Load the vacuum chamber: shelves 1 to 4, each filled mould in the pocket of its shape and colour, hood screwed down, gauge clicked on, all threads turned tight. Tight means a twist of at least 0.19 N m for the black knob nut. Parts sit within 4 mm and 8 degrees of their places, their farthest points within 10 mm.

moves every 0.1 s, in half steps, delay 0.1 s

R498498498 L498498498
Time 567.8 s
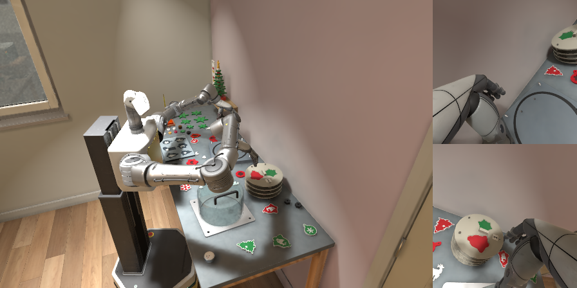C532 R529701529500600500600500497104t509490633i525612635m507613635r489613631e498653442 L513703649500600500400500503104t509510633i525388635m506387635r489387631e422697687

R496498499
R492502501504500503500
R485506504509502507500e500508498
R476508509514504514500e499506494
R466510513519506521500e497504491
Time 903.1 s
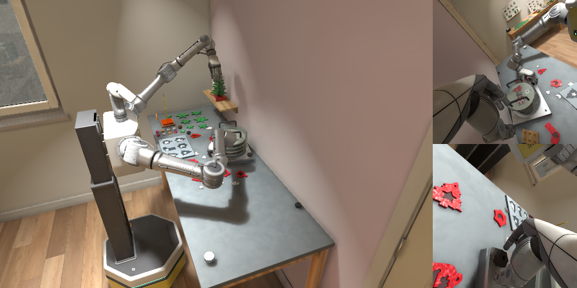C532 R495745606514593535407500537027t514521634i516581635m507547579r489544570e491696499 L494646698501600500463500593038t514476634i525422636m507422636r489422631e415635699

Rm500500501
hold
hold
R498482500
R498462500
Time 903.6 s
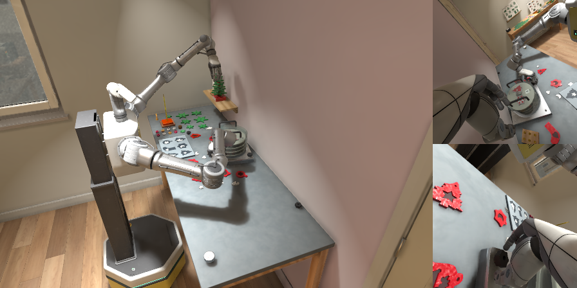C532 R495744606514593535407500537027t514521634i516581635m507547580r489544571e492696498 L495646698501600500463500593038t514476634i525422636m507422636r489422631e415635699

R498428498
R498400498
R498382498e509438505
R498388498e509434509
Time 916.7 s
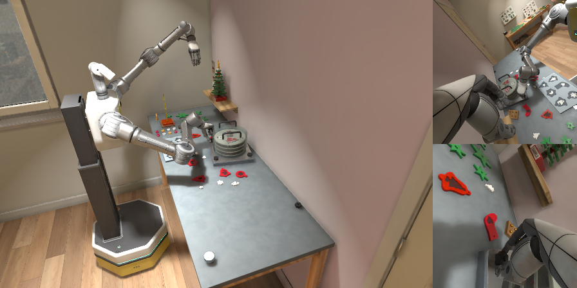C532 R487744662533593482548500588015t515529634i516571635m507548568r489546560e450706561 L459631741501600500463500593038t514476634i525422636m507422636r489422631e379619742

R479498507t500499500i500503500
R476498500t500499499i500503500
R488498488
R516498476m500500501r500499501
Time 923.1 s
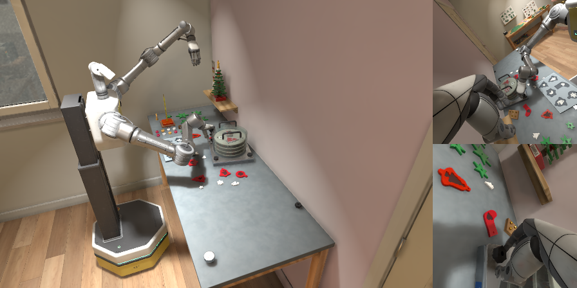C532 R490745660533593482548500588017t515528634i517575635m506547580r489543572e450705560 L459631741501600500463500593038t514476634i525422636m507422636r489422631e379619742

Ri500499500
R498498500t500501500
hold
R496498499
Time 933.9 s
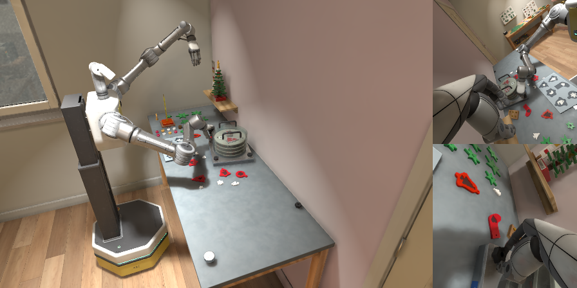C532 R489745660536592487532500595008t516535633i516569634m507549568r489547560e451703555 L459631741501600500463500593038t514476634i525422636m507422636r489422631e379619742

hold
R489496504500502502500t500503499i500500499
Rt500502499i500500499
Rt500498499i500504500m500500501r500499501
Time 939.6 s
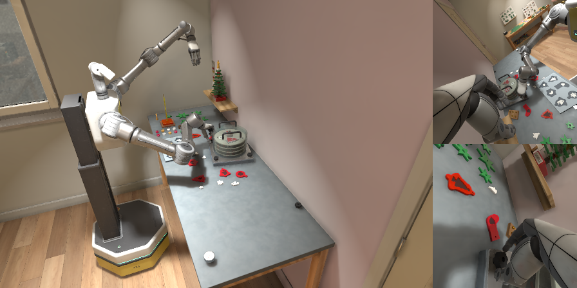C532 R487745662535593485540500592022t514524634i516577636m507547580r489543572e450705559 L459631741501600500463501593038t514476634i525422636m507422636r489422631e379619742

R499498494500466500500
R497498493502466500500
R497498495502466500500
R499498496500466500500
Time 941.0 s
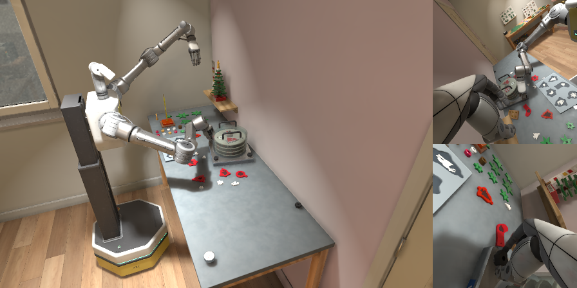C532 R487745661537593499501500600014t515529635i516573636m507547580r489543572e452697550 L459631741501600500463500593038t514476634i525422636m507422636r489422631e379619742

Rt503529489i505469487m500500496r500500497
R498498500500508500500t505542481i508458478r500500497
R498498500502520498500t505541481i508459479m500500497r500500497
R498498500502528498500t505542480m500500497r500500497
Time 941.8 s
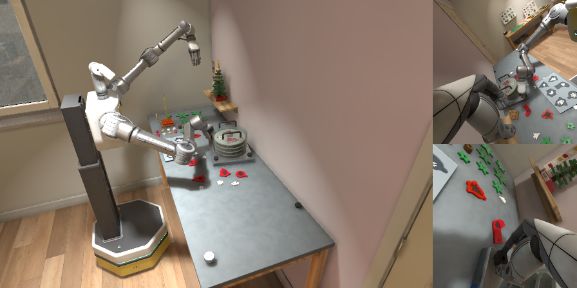C532 R487745661536593492522500598012t515530634i518570635m507547573r489544565e451701554 L459631741501600500463500593038t514476634i525422636m507422636r489422631e379619742

R498498500500534500500t505542480m500500497r500501497
R498498500500534500500t505543480m500500497
R496498499500534498500t505543480m500501498r500501498
R496498499500534498500t506543480m500501498
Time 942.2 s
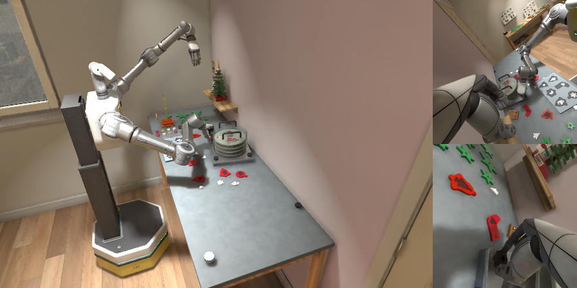C532 R487745661534593485541500591013t515530634i518570635m507547569r489545561e450705558 L459631741501600500463500593038t514476634i525422636m507422636r489422631e379619742

R496498501500534500500t506543480r500502499
R496498499500526500500t506543480
R496498499500516500500t506543480i506460480
Rt506543479
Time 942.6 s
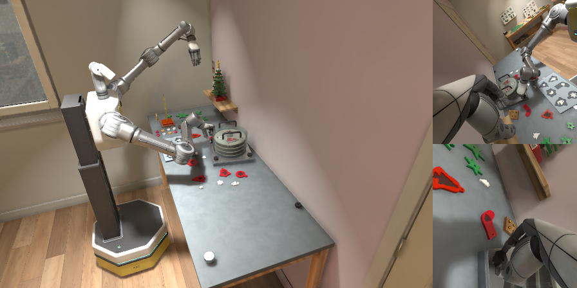C532 R487745661530593479557500582014t515529634i518570635m507548568r489547560e449708564 L459631741501600500463500593038t514476634i525422636m507422636r489422631e379619742

Rt506543479
R498498498500500500500t507543479
Rt507543479
Rt507543479
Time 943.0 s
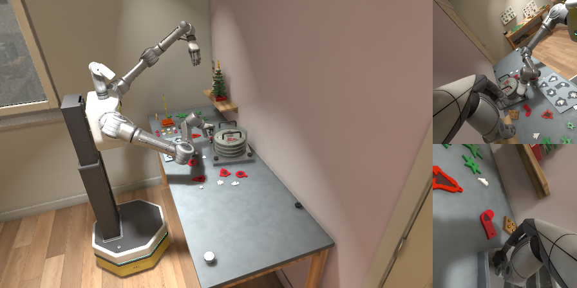C532 R488745661530593479557500582013t515529634i518570635m507548567r489547560e449707563 L459631741501600500463500593038t514476634i525422636m507422636r489422631e379619742

Rt507543479
Rt507543479
R498498498500500500500t507543479
Rt507543479
Rt507543479
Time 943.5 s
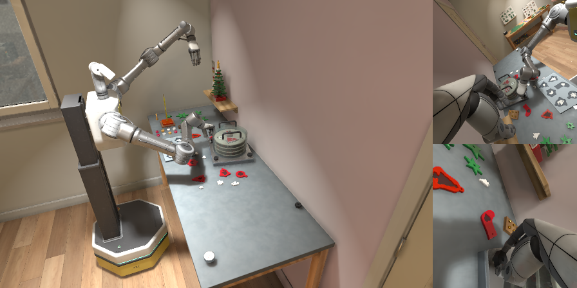C532 R488745661531593479556500583013t515529634i518570635m507548567r489547560e449707563 L459631741501600500463500593038t514476634i525422636m507422636r489422631e379619742

Rt507543479
Rt504530489i503473490
R496498499500510498500t501507498i500493498
R494498499500512498500t500499500i500501500
R494498499
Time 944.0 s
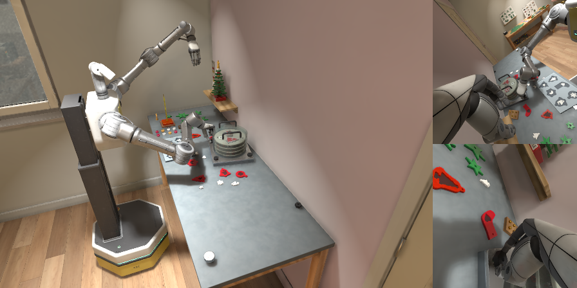C532 R487745662531593478558500582016t515528634i518570635m507548567r489547560e448708564 L459631741501600500463500593038t514476634i525422636m507422636r489422631e379619742

Rt500501500i500501500
Rt500501500
R498498498500502500500t500498499i500502500
Rt499493499i500508500m500499505r500498504
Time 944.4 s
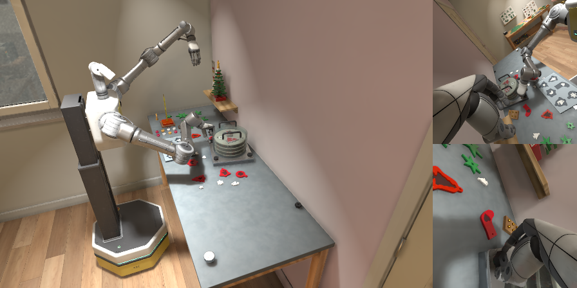C532 R487745661530593478560500580019t515526634i518573635m507548567r489547560e448708565 L459631741501600500463500593038t514476634i525422636m507422636r489422631e379619742

Rt499492499i499511500m500499506r500497507
Rt499496500i499507500m500500506r500497507
Ri499502500m500500507r500499506
Rt500502501i499498501m500500506r500500504
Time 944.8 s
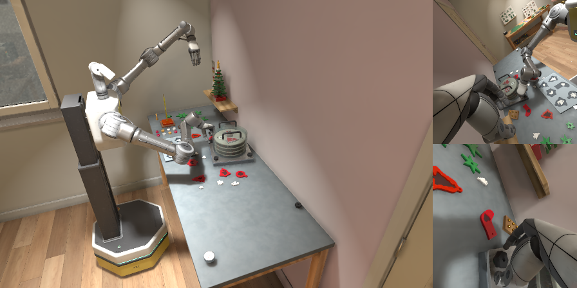C532 R487745662530593477560500580030t513519634i517583635m507548575r489544568e448708565 L459631741501600500463500593038t514476634i525422636m507422636r489422631e379619742

Ri499498500m500499505r500500503
Rm500500502
Ri500499500
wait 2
R499500496500484500500t500502500i500498500
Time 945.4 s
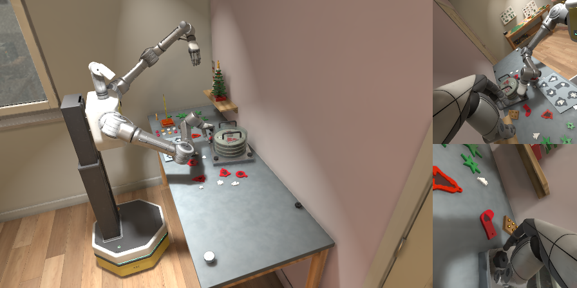C532 R487745662530593477560500580027t514521634i516581636m507547580r489544571e448708565 L459631741501600500463500593038t514476634i525422636m507422636r489422631e379619742

R499500496500468500500t500505499i500495499
R499500494500460500500t500502500i500498500
R497498493502462500500
R499498494502476500500
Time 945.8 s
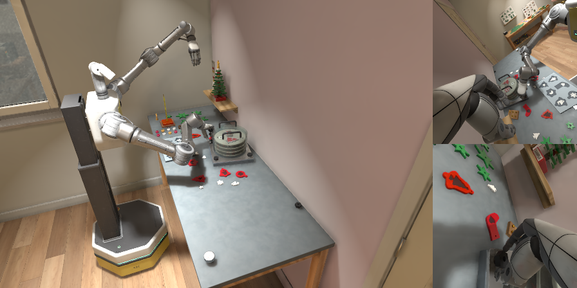C532 R487746661534593484542500591023t514524634i516578635m507547580r489544571e449706560 L459631741501600500463500593038t514476634i525422636m507422636r489422631e379619742

hold
R498498500500498502500
Rt500502500i500498500
Rt501505500i500494500
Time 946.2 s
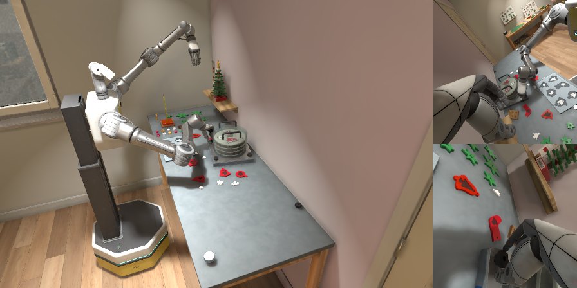C532 R487746661535593487535500594024t514523634i516579636m507547580r489544571e450705557 L459631741501600500463500593038t514476634i525422636m507422636r489422631e379619742

Rt501508500i500491500
R498496498t502510500i501489500
Rt501511497i501489497m500500499
Rt502526491i504475490m500500497r500500497
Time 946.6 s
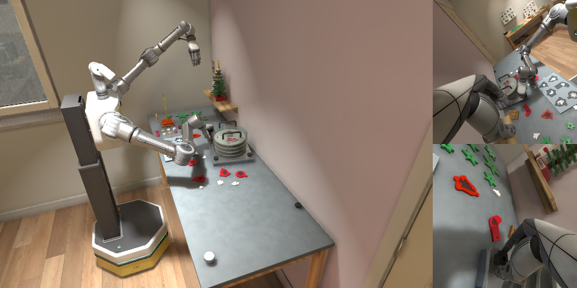C532 R487745661535593487535500594013t515530635i517571636m507547580r489544571e450705557 L459631741501600500463500593038t514476634i525422636m507422636r489422631e379619742

Rt505541481i507461480m500500496
Rt505543480i507460479r500500497
Rt506544478i508459478m500500497r500500497
R498498498t505544479m500500497r500500497
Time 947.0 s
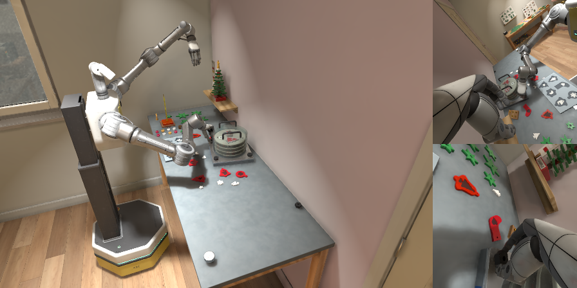C532 R487746661535593487535500594011t515531634i517570635m507547575r489544567e450705557 L459631741501600500463500593038t514476634i525422636m507422636r489422631e379619742

Rt505543479m500500497r500500497
Rt506543479m500500497r500501497
Rt506543479m500500497r500501497
Rt505542480i507459479m500500497r500501497
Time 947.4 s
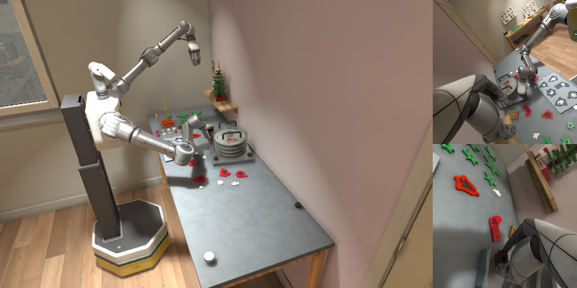C532 R487746661535593487535500594011t515531634i517570635m507547572r489544563e450705557 L459631741501600500463500593038t514476634i525422636m507422636r489422631e379619742

Rt505542480m500500497r500501498
Rt505541481i507460480m500501498
R495498495500500498500t505541481m500501498r500502499
R491496493t505541480
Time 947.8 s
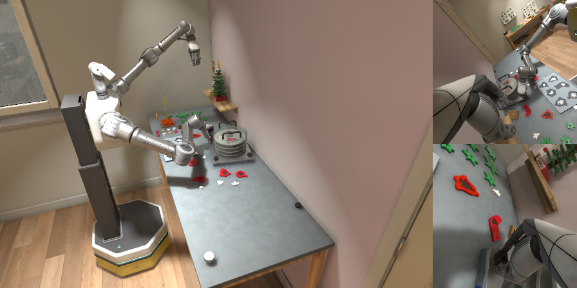C532 R487746661535593487535500594011t515532634i517570635m507548568r489546561e450705557 L459631741501600500463500593038t514476634i525422636m507422636r489422631e379619742

R490496488t505541481
R488496486500498500500t505539482
R486496486t505538482i508456478
R484496485t504537482i508453476
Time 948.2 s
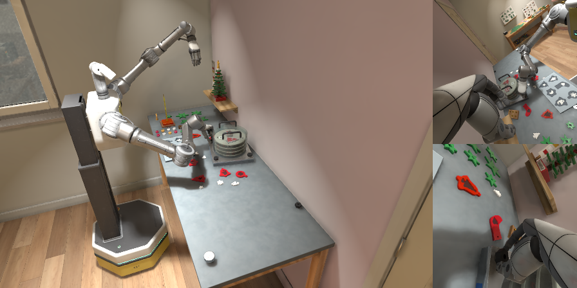C532 R486746660536593488533499594009t516536633i517575636m507548568r489547560e450705555 L459631742501600500463500593038t514476634i525422636m507422636r489422631e379619742

R484496483500500500500t504535482i509451475
R482496483t503534483
R484496483500500502500t503533483
R484496483500500502500t503533483
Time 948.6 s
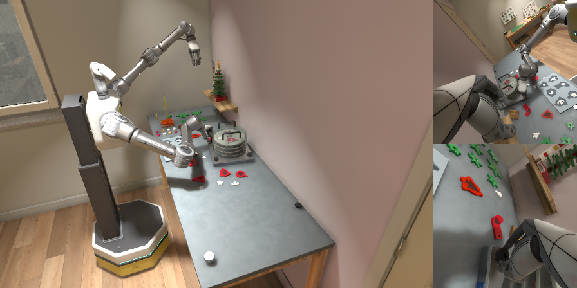C532 R485746658536592489532499595009t517538633i516577635m507548568r489547560e449705553 L459631742501600500463501593038t514476634i525422636m507422636r489422631e379619743

R484496483t503533483
R484496483498500500500t503533483
R485496481t503532484
R485496481t503532484
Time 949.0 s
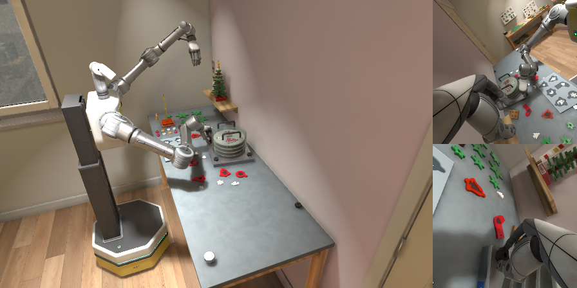C532 R483746656536592489530499595008t517539633i516578635m507548568r489547560e449705550 L459631742501600500463501593038t514476634i525422636m507422636r489422631e379619742

R485496481500500500500t504535481i508450477
R484496483t504535481
R486496486t504534481
Rt504533482
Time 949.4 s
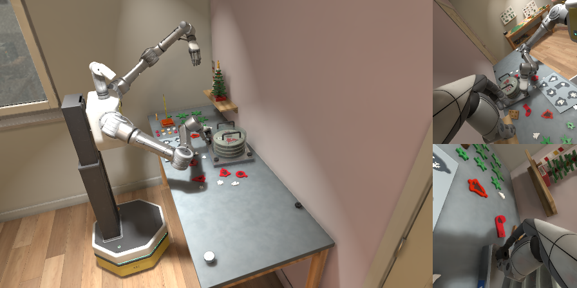C532 R482746654537592490529499596007t517540632i517580636m507548568r489547560e448706548 L459631741501600500463500593038t514476634i525422636m507422636r489422631e379619742

Rt504533482
Rt504533481
Rt504533481
Rt504534481
Rt504534481
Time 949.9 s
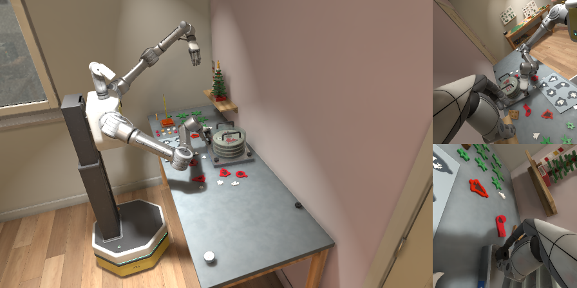C532 R482746654537592490529499596008t517539632i517579635m507548568r489547560e448706547 L459631741501600500463500593038t514476634i525422636m507422636r489422631e379619742

R493496493t504534481
R492496489498500502500t504535481
R490496486t504534481
R490496484500500500500t504534481
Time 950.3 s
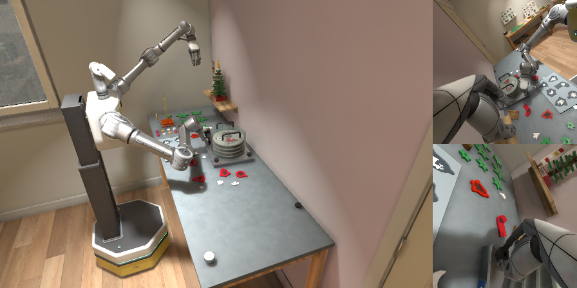C532 R481746653536593490528500596008t517540632i517579635m507548568r489547560e448705547 L459631741501600500463500593038t514476634i525422636m507422636r489422631e379619742

R489496482500500500500t504534481
R489496480t504534481
R489496480498500500500t504533482
R491496480498500500500t504532482i508447476
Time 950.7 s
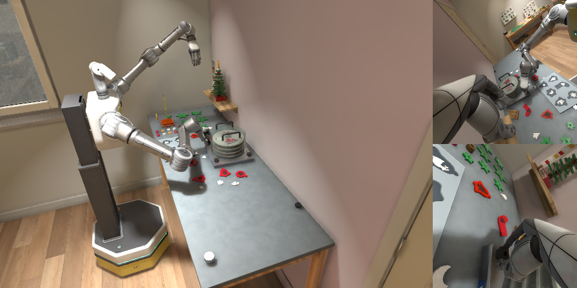C532 R480746652537593491527499596007t517541632i517581635m507548568r489547560e448705545 L459631742501600500463501593038t514476634i525422636m507422636r489422631e379619742

R491496480498500500500t504531482
R489496478498500502500t504531483
R489496478500500502500t504531483i508447477
R491496478500500500500t504530483
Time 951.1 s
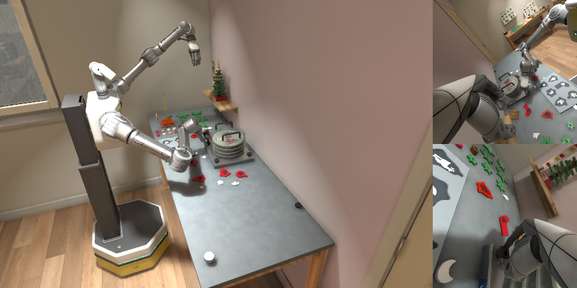C532 R479746650537593492524499597007t517542632i517582635m507548568r489547560e447705541 L459631742501600500463501593038t514476634i525422636m507422636r489422631e379619742

R491496478498500500500t503531483
R489496476498500500500t503531483i508445477
R489496476t503530483
R489496478498500500500t503529483
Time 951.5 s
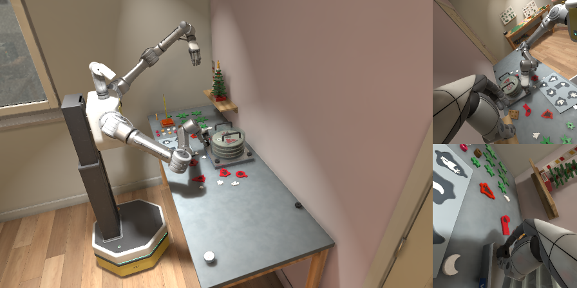C532 R478746647537592493522499598006t518545631i517585635m507548568r489547560e447704538 L459631742501600500463501593038t514476634i525422636m507422636r489422631e379619742

R491496478t503528483
R491496478498500502500t503528484e502490488
R489496478500500502500t503528484e500490486
R489496478t503528484
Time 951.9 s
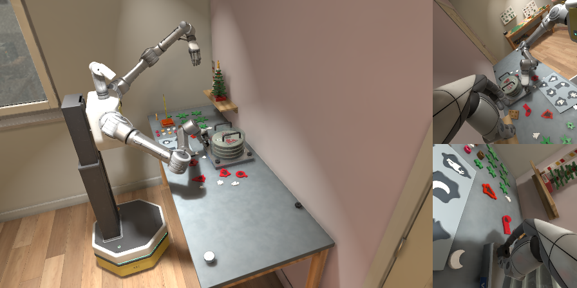C532 R478746645537593493520499598005t518545631i517586635m507548568r489547560e447703536 L459631742501600500463501593038t514476634i525422636m507422636r489422631e379619742

R491498478t503527484
R493496483498502500500t503527484
R494496487t503527484
Rt503527484
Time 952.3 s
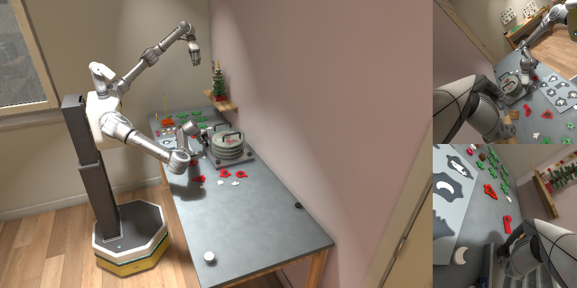C532 R477746644537593493519499598005t518546631i517586635m507548568r489547560e446703535 L459631741501600500463501593038t514476634i525422636m507422636r489422631e379619742

Rt503527484i508442477
Rt503528484
Rt503528483
Rt503528483
Rt502524487i505454486 L495498493
R499496504t501510496i501481498 L488498488
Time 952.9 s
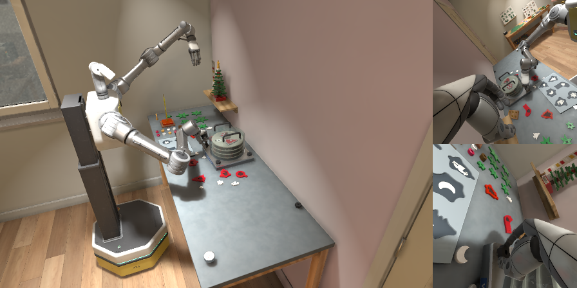C532 R477746643537593493519500598006t518545631i517585635m507548568r489547560e446702534 L459631741501600500463500593038t514476634i525422636m507422636r489422631e379619742

R502496512t500501500i500501500 L476498482
R504498517t501502499i500504500 L465498476
R504498517i500506500 L460498474
R502498514t501505498 L460500474
